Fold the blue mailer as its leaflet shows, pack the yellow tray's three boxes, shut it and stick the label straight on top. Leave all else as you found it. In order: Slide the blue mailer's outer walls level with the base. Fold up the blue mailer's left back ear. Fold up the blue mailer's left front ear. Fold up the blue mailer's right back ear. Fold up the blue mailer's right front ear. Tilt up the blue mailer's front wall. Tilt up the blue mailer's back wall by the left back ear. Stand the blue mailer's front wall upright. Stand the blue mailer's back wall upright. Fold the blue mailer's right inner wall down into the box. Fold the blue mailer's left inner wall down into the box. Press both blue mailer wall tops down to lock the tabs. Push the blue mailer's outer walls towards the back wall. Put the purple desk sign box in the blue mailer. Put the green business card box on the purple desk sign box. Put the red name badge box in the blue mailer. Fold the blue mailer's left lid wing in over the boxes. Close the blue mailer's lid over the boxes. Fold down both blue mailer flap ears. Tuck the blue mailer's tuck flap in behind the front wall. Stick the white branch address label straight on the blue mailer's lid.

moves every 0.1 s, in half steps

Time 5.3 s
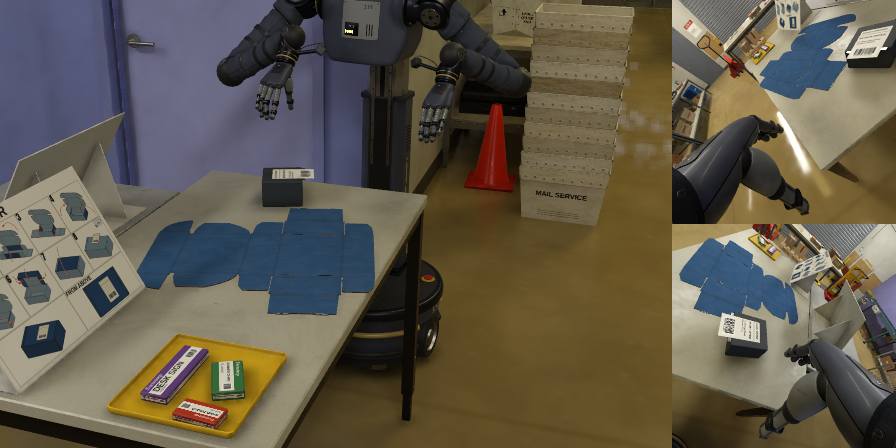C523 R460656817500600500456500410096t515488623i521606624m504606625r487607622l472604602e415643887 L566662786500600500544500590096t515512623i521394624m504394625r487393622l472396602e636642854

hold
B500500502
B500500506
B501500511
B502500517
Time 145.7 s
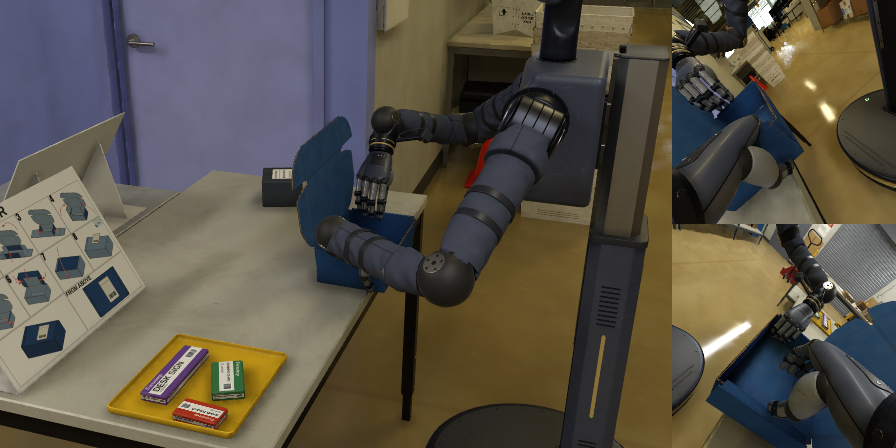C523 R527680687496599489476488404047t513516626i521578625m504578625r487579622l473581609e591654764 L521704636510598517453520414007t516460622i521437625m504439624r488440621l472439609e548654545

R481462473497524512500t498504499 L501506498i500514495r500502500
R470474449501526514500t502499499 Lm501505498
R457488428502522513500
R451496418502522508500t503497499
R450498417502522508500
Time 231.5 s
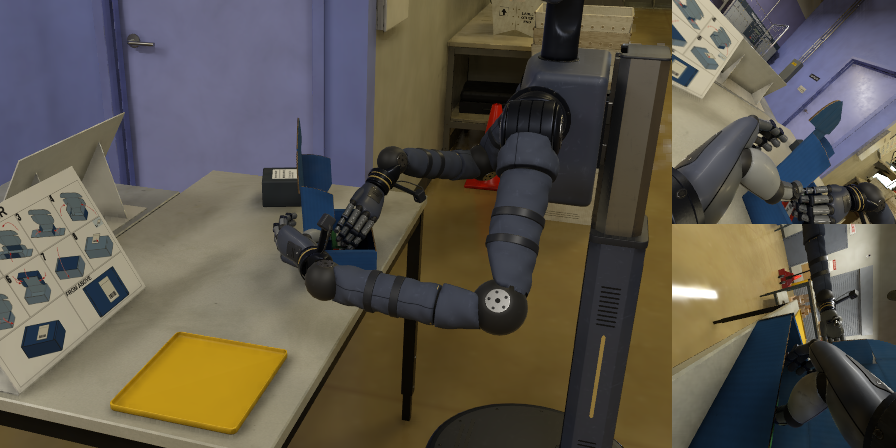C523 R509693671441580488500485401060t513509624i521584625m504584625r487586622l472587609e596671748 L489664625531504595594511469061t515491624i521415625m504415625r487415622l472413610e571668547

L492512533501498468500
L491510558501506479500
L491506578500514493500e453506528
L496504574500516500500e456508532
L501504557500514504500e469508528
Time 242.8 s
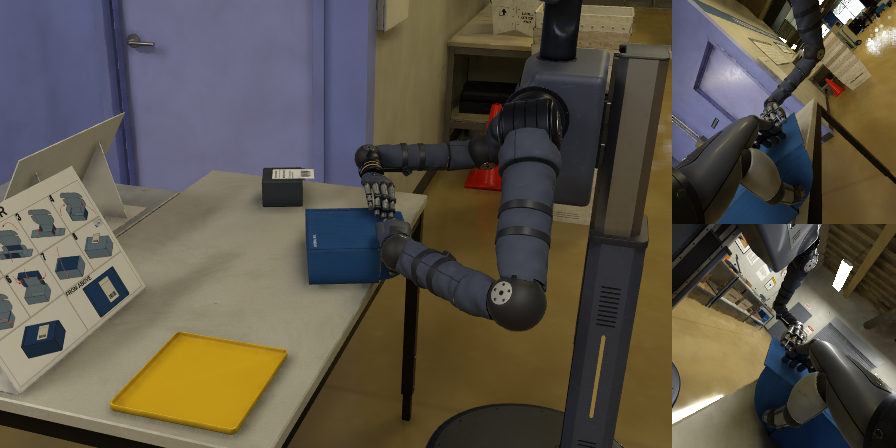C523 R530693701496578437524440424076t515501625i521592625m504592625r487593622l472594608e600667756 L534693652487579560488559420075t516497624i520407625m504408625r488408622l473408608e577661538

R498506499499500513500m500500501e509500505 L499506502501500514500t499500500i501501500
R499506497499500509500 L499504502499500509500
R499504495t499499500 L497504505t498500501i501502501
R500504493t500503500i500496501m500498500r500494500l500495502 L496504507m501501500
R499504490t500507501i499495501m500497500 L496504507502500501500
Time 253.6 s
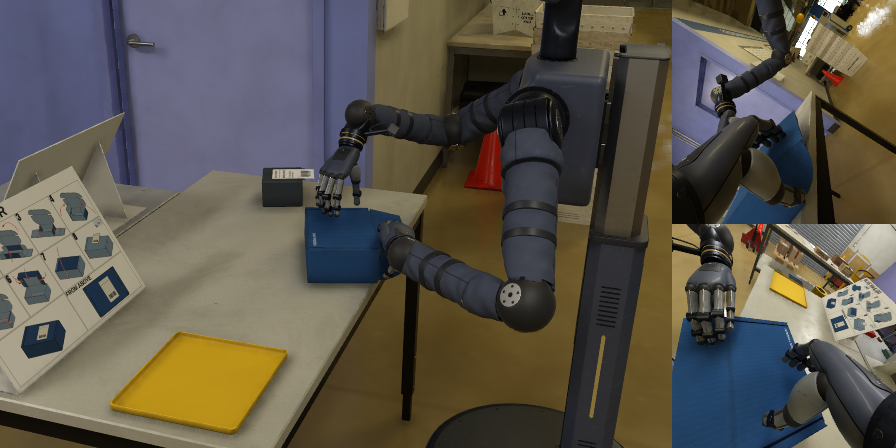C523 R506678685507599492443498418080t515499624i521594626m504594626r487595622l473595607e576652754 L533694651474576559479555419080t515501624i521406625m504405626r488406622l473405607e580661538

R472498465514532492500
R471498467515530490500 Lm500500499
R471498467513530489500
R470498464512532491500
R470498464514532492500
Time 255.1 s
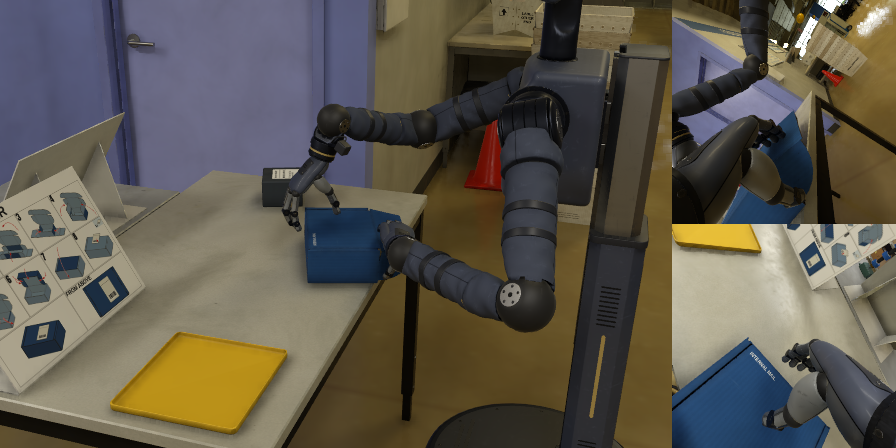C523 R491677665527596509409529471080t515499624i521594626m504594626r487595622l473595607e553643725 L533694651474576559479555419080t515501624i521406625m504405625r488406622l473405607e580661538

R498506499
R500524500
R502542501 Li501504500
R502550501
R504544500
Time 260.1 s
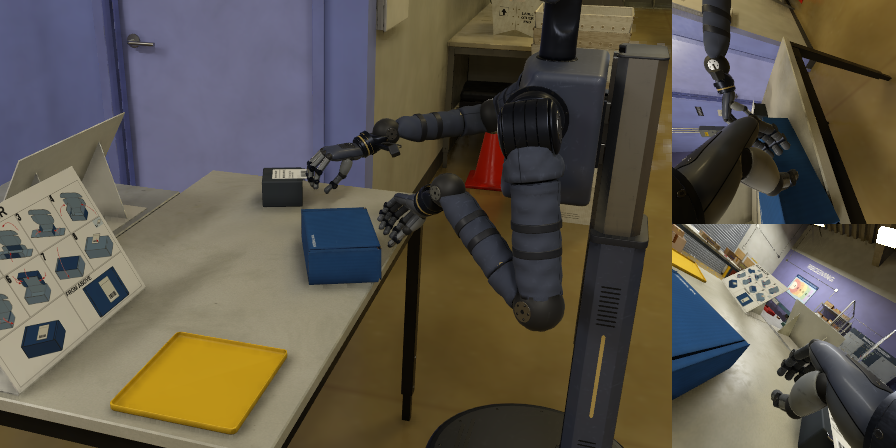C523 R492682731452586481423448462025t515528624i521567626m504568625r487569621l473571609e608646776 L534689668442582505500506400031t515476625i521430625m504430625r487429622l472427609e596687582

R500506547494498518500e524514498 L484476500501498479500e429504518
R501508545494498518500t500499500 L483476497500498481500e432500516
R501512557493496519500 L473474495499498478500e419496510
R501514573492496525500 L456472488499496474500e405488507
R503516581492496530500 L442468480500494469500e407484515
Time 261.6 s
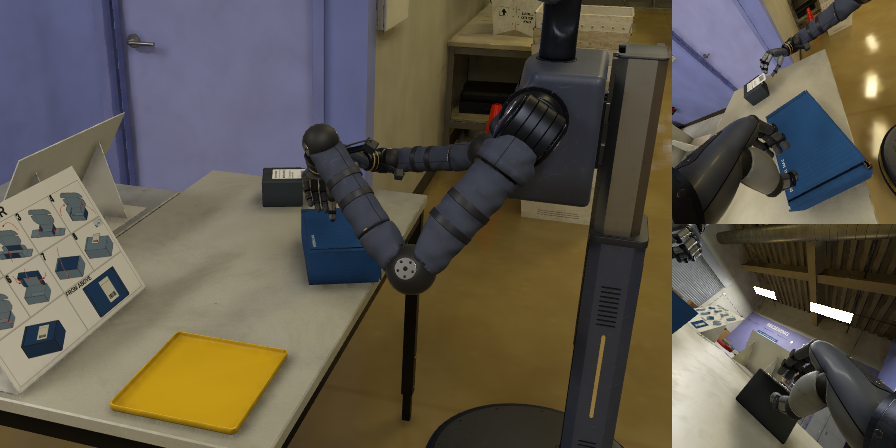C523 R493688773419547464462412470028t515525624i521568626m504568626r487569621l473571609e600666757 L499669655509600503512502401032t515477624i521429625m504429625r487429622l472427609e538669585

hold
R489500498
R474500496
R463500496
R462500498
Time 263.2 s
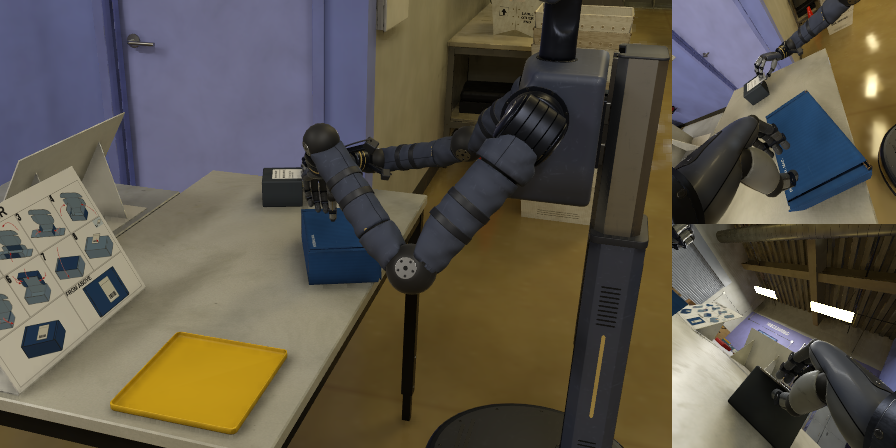C523 R483689772419547464462412470014t515531624i521559626m504561626r487564621l473565609e588661756 L499669655509600503512502401032t515477624i521429625m504429625r487429622l472427609e538669585

Rt500504500i500493499m500494499l500495500
Rt500505500m500494499r500495500l500495500
Rt500505500i500498499m500494500r500495500l499495500
Rt500505500r500495500l500495500
Rt500505500m500501500r500495500l500494500
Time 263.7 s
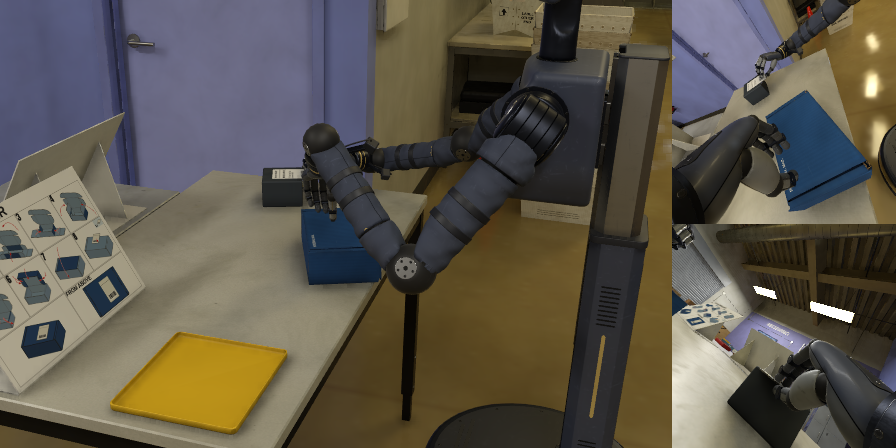C523 R483688772419547464462412470003t515537625i521555626m504553626r487556621l472557609e588661756 L499669655509600503512502401032t515477624i521429625m504429625r487429622l472427609e538669585

Rt500506499m500501499r500495500
Rt501506498i500496499m500496498r500493500l500494500
R498500499t501512495i499491496m500492497
Rt502519492i499486494m501490496
R500502500500500500500t502520491i499486494r501497499
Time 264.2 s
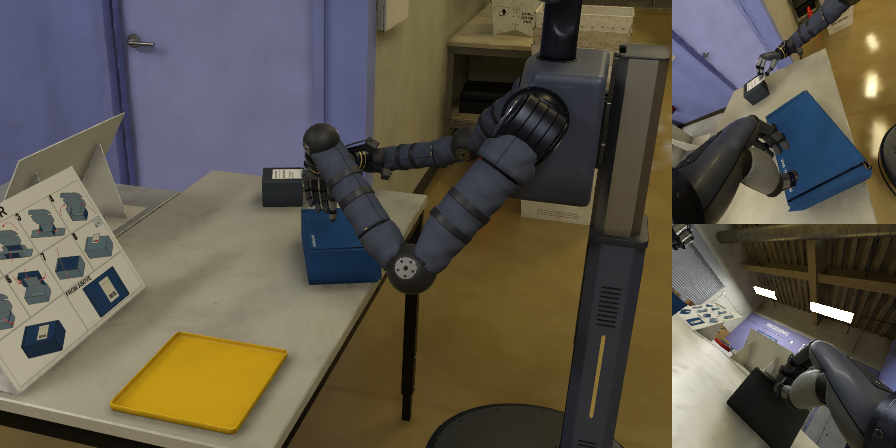C523 R483688772419547464462412470000t515541624i521555625m504553626r487549622l473550610e588661756 L499669655509600503512502401032t515477624i521429625m504429625r487429622l472427609e538669585

R500504500t503519492r501496498
R506494501t502518493
R516478500t502517493
R528466503r501498499e557516518
R536460503
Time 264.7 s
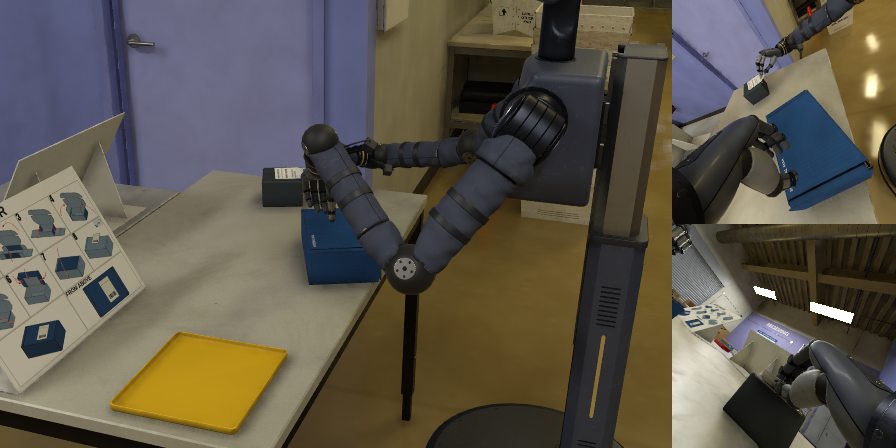C523 R486684773419547465462412470000t516542623i521553625m505551625r488546620l473549610e595663757 L499669655509600503512502401032t515477624i521429625m504429625r487429622l472427609e538669585

R534462502
R534466502
R534468502
R537470501
R537454496
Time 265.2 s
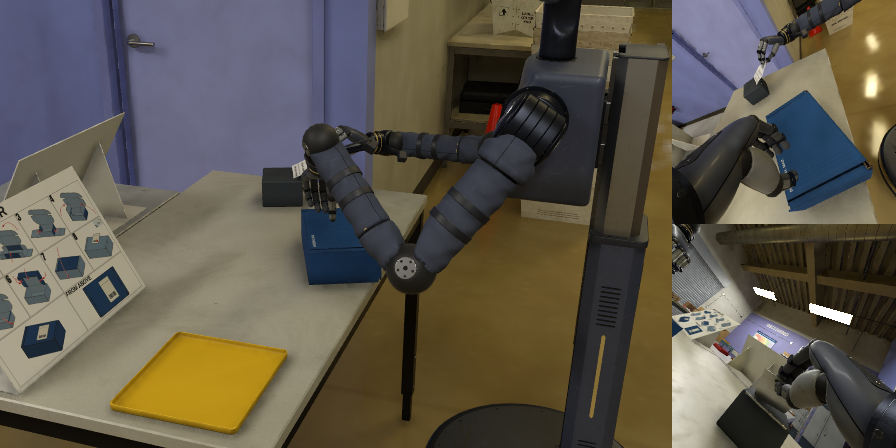C523 R494676773419547465462412470000t516542623i521553625m505551625r488546620l473549610e609665761 L499669655509600503512502401032t515477624i521429625m504429625r487429622l472427609e538669585

R537432485e559492521
R529436455e561494515
R519464421e553508497
R513488400e542520483
R509498394e534522478
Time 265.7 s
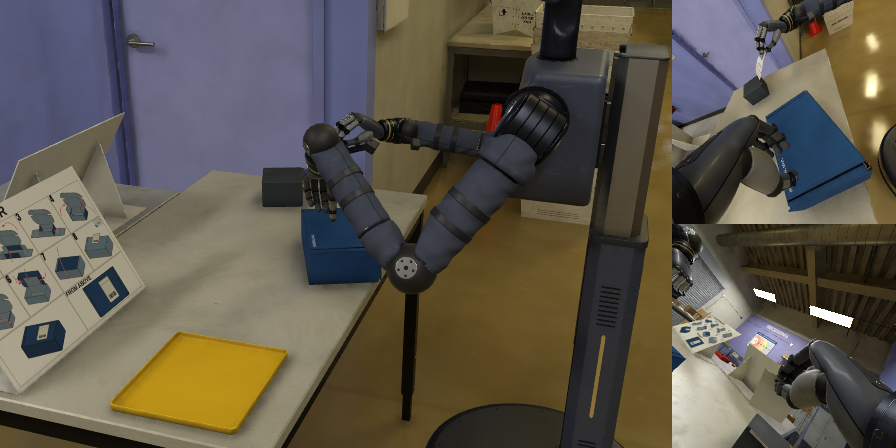C523 R502663758419547465462413470000t516542623i521553625m505551625r488546620l473549610e623666762 L499669655509600503512502401032t515477624i521429625m504429625r487429622l472427609e538669585

R509500394e527520479
R508500396e521518480
R508498396e516514481
R508498396e512512484
R509500394e506510485
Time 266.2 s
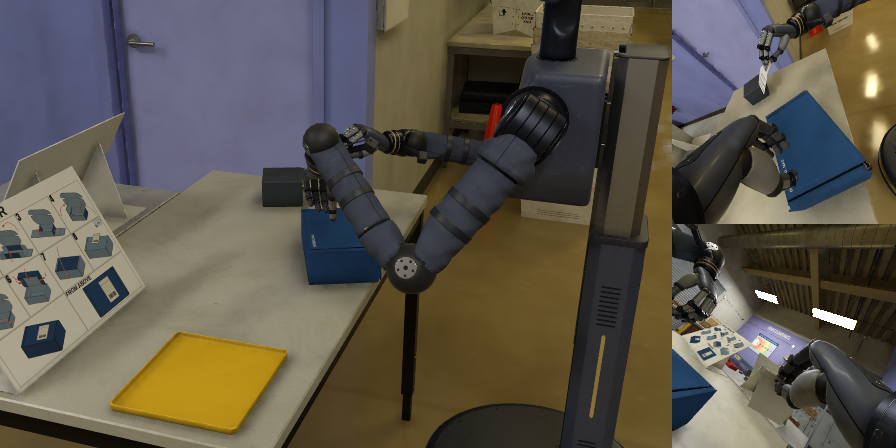C523 R504663732419547465462412470000t516542623i521553625m505551625r488546620l473549610e629670757 L499669655509600503512502401032t515477624i521429625m504429625r487429622l472427609e538669585

R508500396e501508491
R508498396e493504496
R508498396e486500501
R508498396e474496508
R508500396500500500500e461490514
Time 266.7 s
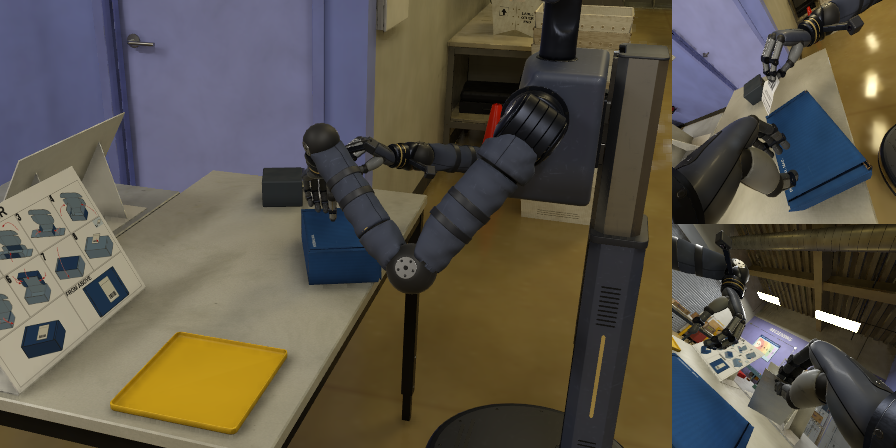C523 R506663701419547465462412470000t516542623i521553625m505551625r488546620l473549610e626671757 L499669655509600503512502401032t515477624i521429625m504429625r487429622l472427609e538669585

R508498396e450488514
R510498397t501515494
R508500423
R504500465500500500500
hold
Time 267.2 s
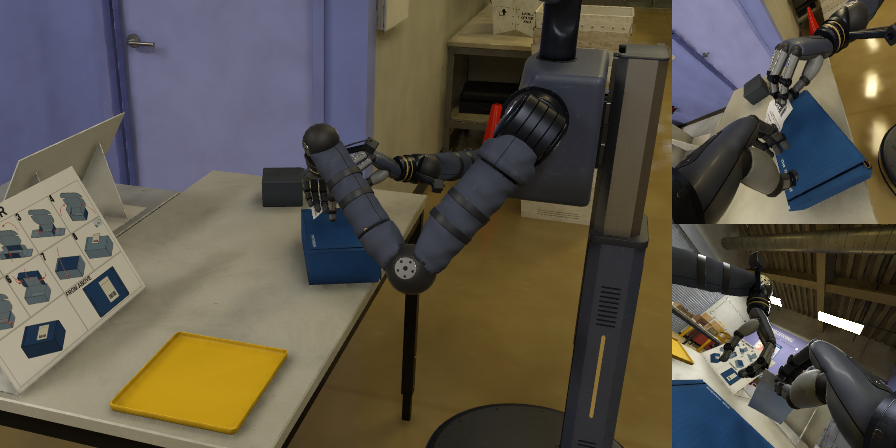C523 R508662679419547465462412470000t515542623i521553625m505551625r488546620l473549610e615669758 L499669655509600503512502401032t515477624i521429625m504429625r487429622l472427609e538669585

hold
R501502503
R502512501489500498500
R504522500480500498500
R508528502476502497500
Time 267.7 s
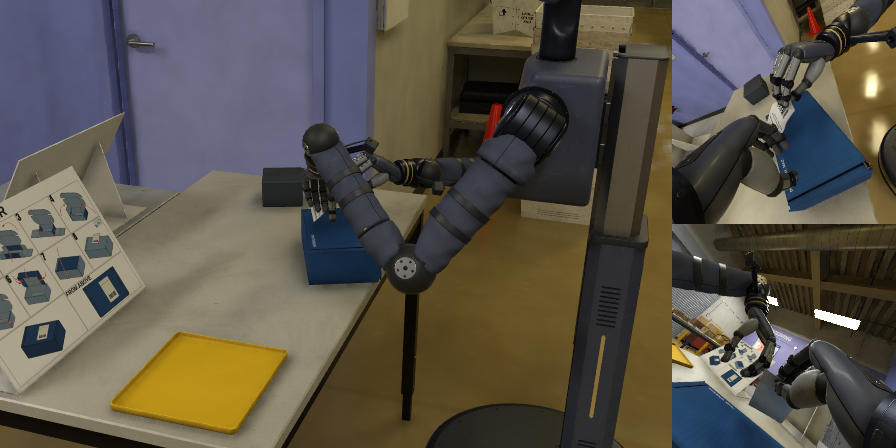C523 R508664680419546463462411475000t515542623i521553625m505551625r488546620l473549610e620675751 L499669655509600503512502401032t515477624i521429625m504429625r487429622l472427609e538669585

R509528505479504497500
R505522503488502497500
hold
hold
R501500503500502500500
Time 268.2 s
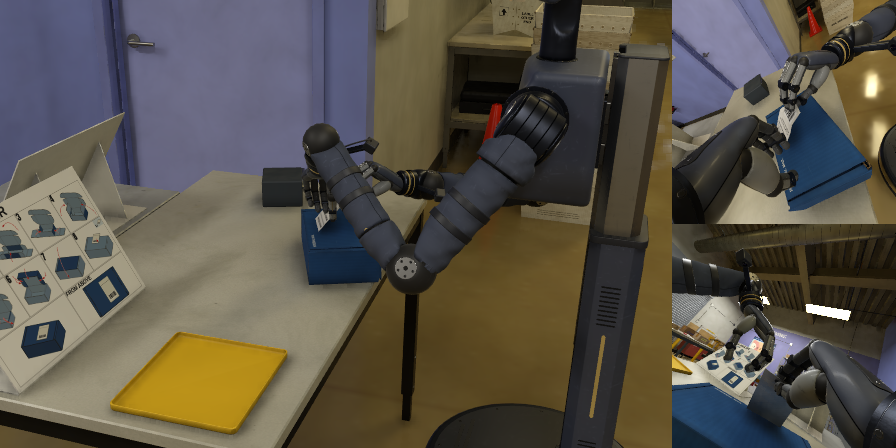C523 R510669680420542458460409486000t515542623i521553625m505551625r488546620l473549610e630684734 L499669655509600503512502401032t515477624i521429625m504429625r487429622l472427609e538669585

hold
R500498500
hold
R500502500
R504516498497502501500
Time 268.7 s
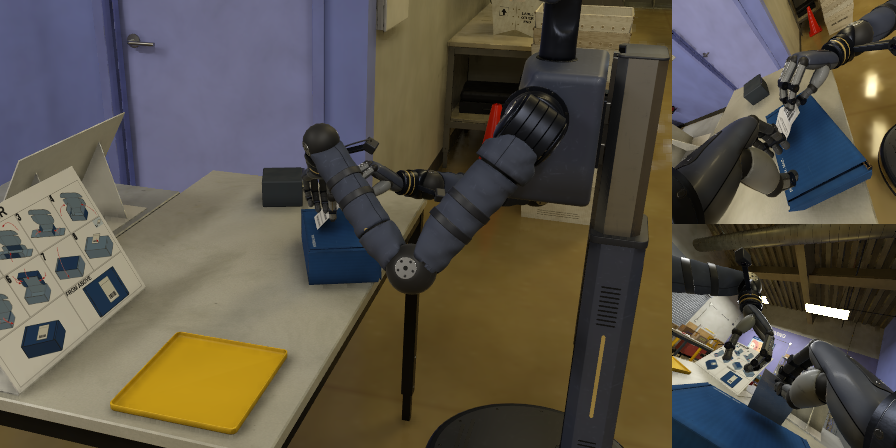C523 R510669680419542459460409487000t515542623i521553625m505551625r488546620l473549610e630684734 L499669655509600503512502401032t515477624i521429625m504429625r487429622l472427609e538669585

R507530497496504500500
R514536497
R516536500
R517536503
R514536504
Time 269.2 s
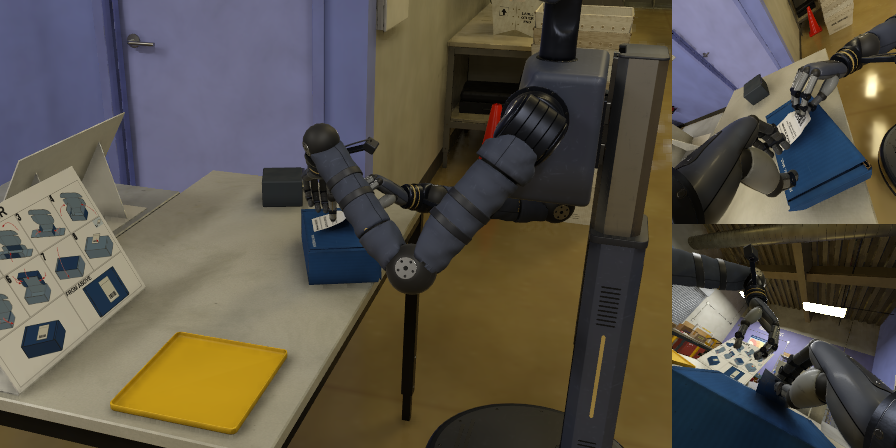C523 R513678680419541459459409489000t515542623i521553625m505551625r488546620l473549610e639687714 L499669655509600503512502401032t515477624i521429625m504429625r487429622l472427609e538669585

R511526502
R506514501
R503506499
hold
hold
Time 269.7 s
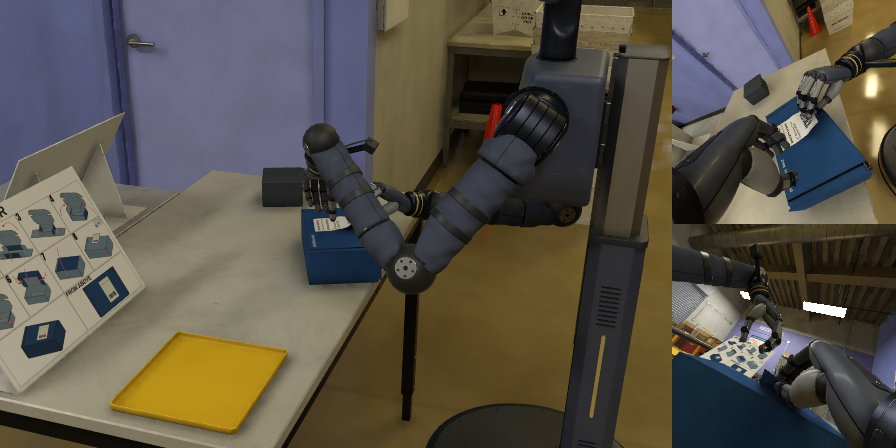C523 R515682680419541459459409489000t515542623i521553625m505551625r488547621l473549610e641687709 L499669655509600503512502401032t515477624i521429625m504429625r487429622l472427609e538669585

R500500500
Ri499489496r501497498 L500502504
L499510530
L498516559
L495520571
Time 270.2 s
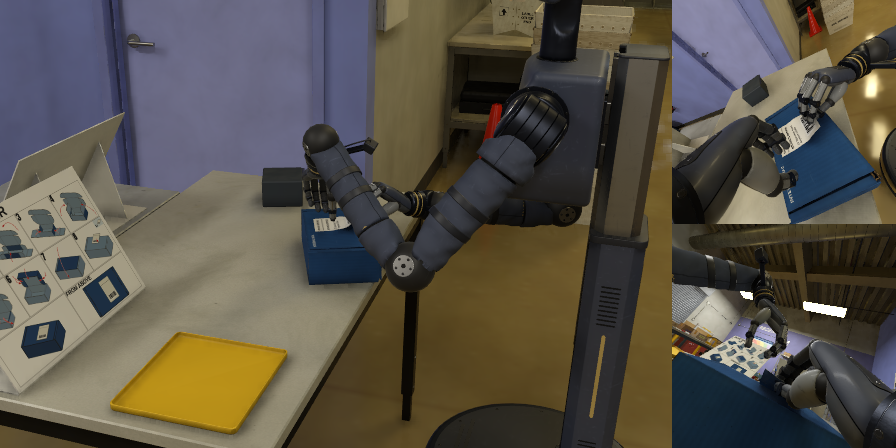C523 R515682680419541459459409489000t515542624i520552625m505551625r488547621l473549610e641687710 L499671662509600503512502401032t515477624i521429625m504429625r487429622l472427609e537669589

L496522574
L495522571
L496526565
L498534543e503502518
L498540520e508506498
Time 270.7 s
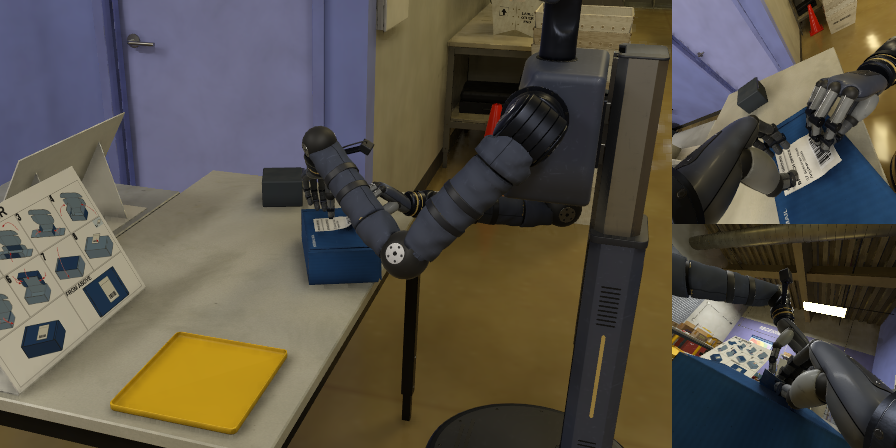C523 R515682680419541459459409489000t515542624i520552625m505551625r488547621l473549610e641687710 L498677678509600502512501401032t515477624i521429625m504429625r487429622l472427609e536669600

L500536504
L500528500
L500524500
L500522500
L501524498
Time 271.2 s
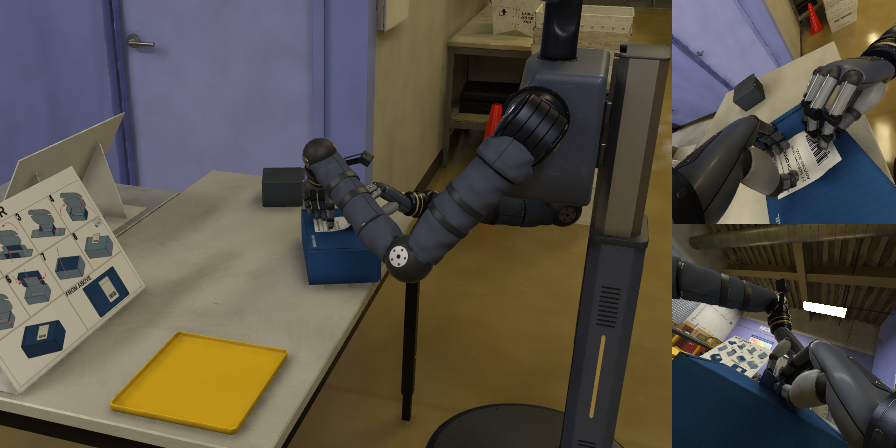C523 R515682680419541459459409489000t515541624i520552625m505551625r488547620l473549610e641687709 L498683680508600503512502401033t516477624i521429625m504430625r487429622l472427609e538670599

hold
hold
R499496502t500508497i500495498m500497499r500499499 Lt499497500i500501500m500501500
R499492502t499500500i500499500m500499500r500499500 Lt500492499i500503500m500502500
R500490500t500498500i500502500m500502500r500502500l500502500 Lt500490498i500504499
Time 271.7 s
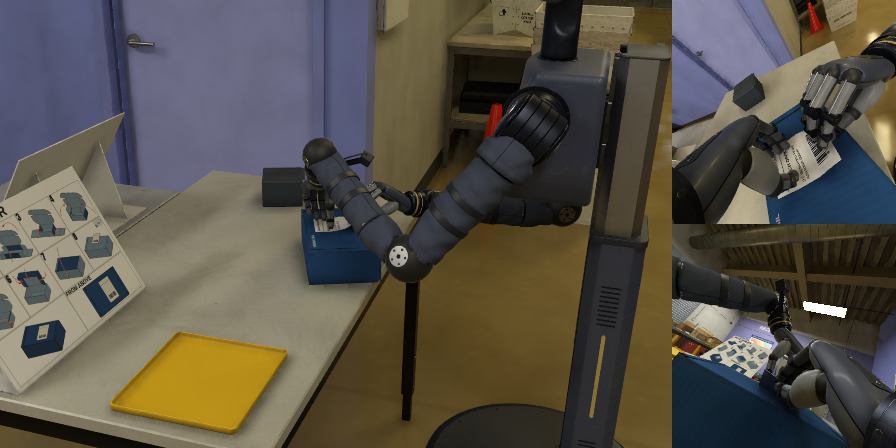C523 R514681680419541459459409489000t515541624i520552625m505551625r488547620l473549610e640687710 L498684680508600503512502401032t516477624i521430625m504430625r487429622l472427609e538670599

R502488501t500498500i500503500m500503500r500503500l500503500 Li500504499
R501488503t501498500i500505500m500505500r500505500l500505500 Lt500492499m500502500
R499490502t501494499i500509500m500510500r500513501l500512500 Lt500496499i500500501
R500492500t501487499i500513500m500511499r500518501l499518500 Lt500501501i500499501m500499501
Rt501486499m500512500r500514501l500512500 Lt500502501i500498501
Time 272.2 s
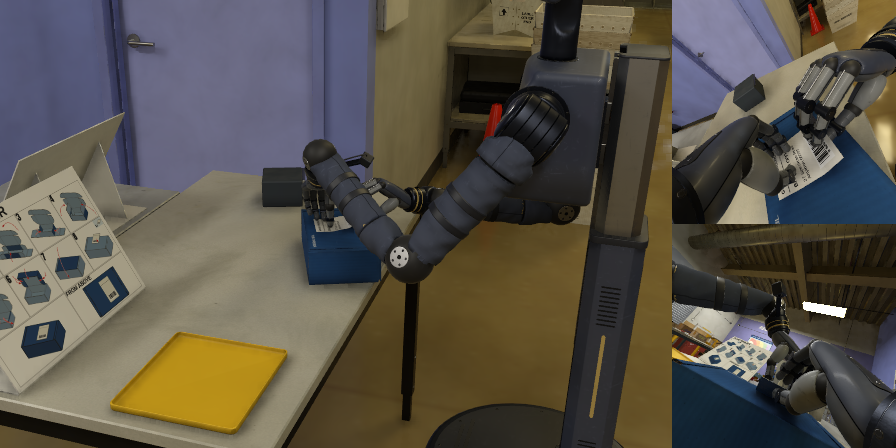C523 R514679680419541459459409489017t514529625i520561625m505561625r488559621l473561610e640687712 L498684680508600504512503401021t515470623i521434624m504432624r487429622l472427609e538671599

Rt502490498r499509500l501507500 Lt500503501i500497501
Rt502495499m499504501r499504500l500504500 Lt500505501
Ri501501500 Lm500498501
Rt502501500 Li500497500
R506500501t502502500 Lt500506501
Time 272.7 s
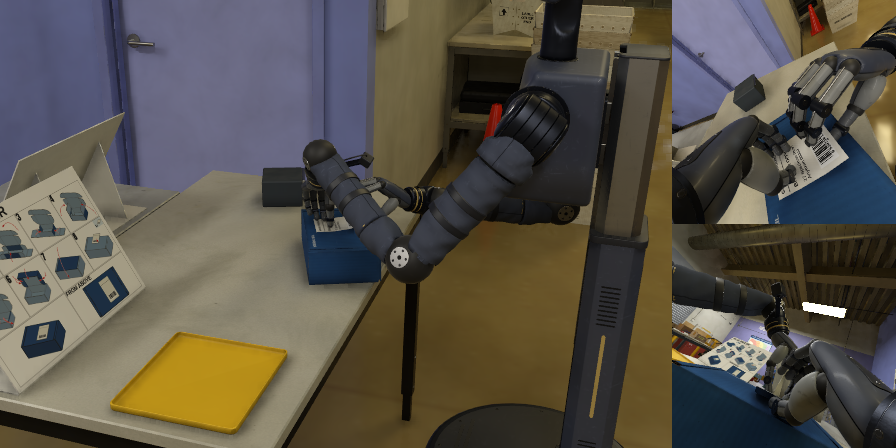C523 R514679680418541459460409489034t515519623i521568625m504568626r487569621l473571610e640687712 L498684680508600504512503401022t516470623i521434625m504432624r487429622l472427609e538671599

R519500504t502503500 Li500496501
R532500505t502503500
R542498504t502504500e541490501 Lt499505502
R545498503t503504500e546488502 Lt496504501i500499500
R545498506e547486500
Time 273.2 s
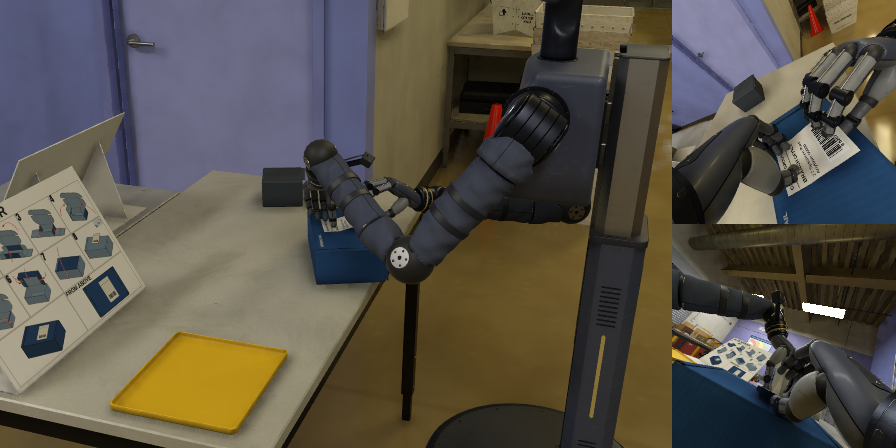C523 R521679681418541459460409489030t514523624i521568625m504568626r487569621l472571610e648685711 L498684680508600504512503401025t520471623i521431625m505432624r487429622l472427609e538671599

R540498515t502503500e544486505 Lt495504501
R522492546t499501500e527488530
R508482581e513488557 Lt495503501m500499501
R504476600e506488569 Lt495503501i500501500
R501474603e503486565
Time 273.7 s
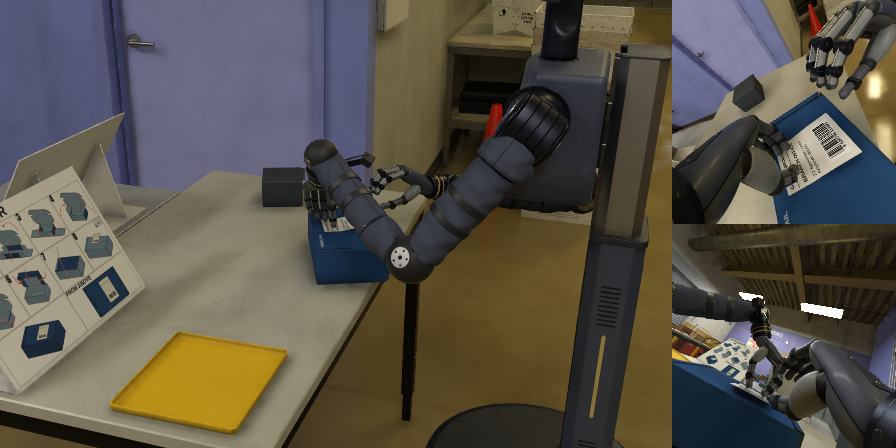C523 R529675696419541459459409489028t515525624i521568625m504568626r487569621l472571610e654682721 L498684680508600504512503401025t520471623i521431625m504432624r487429622l472427609e538671599

R501474600e502484559
R500476593e503484550
R500486558e501490529
Re500498507
Lt495503501i500499500
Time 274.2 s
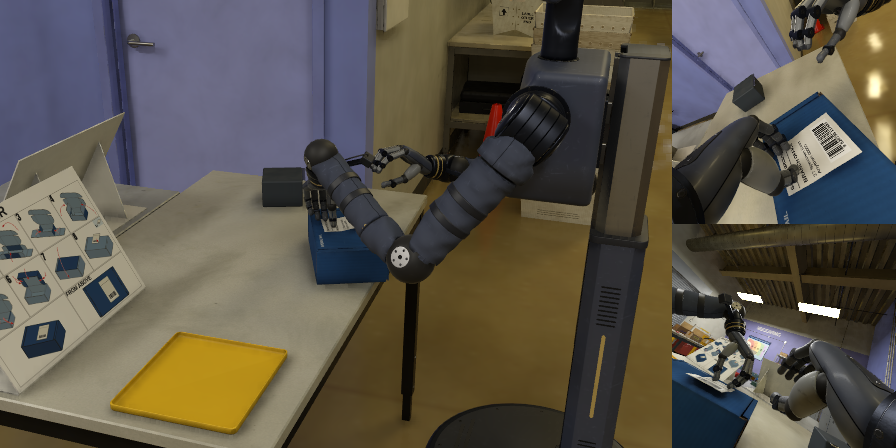C523 R530670715419541459459409489028t515525624i521568625m504568626r487569621l472571610e655679731 L498684680508600503512502401024t520471623i521431625m504432624r487429622l472427609e538671599

R496502500
L496516495t495504501m500498501
L496508495
L496498495
L498486496t497503501m499499501
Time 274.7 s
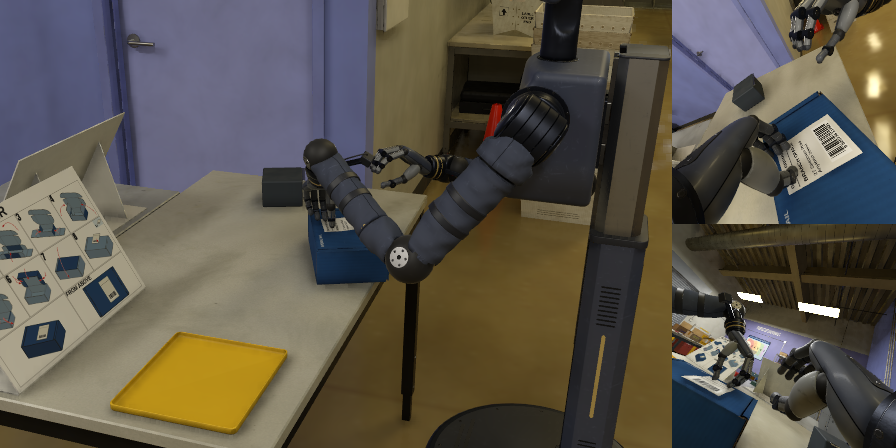C523 R529670715419541459459409489028t515525624i521568625m504568626r487569621l472571610e655679731 L498684680508600503512502401027t516473623i521431625m505431624r487429622l472427609e538671599

L503478499t499500500i500501500
L524482503t499503501i500499501m500500501
L547490507i500499500
L557496506i500499500
L553498506
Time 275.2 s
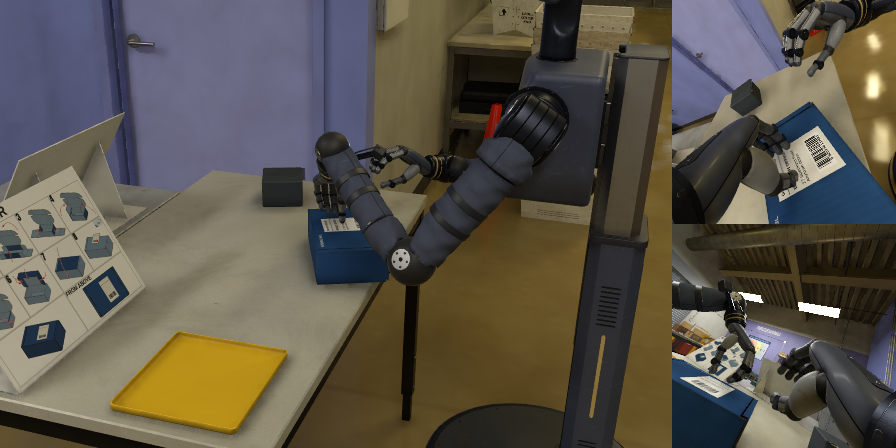C523 R529670715419541459459409489028t515525624i521568625m504568626r487569621l472571610e655679731 L506680680508600503512502401032t515477625i521430625m504430626r487429622l472427609e540672598

L533510503500500500500
L512522503
L502528501
L498528499
L499520497
